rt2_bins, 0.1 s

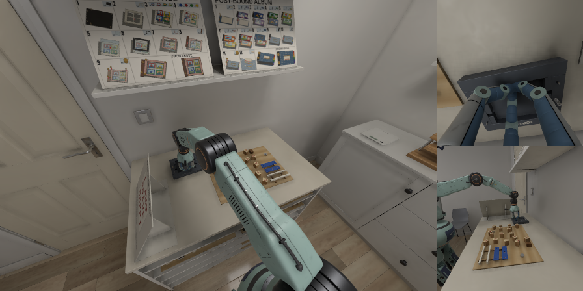R 662 127 28, 2 1 -100, 66 75 2, 0, tips 0 1 142, 5 8 148, -5 7 148. Base. Camera 49 177 722, 70 -29 -66, -39 -92 0

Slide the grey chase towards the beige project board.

0 121 128 128 128 128 128 180 128 128 128 128 128 128 128 128 128 128 128 128
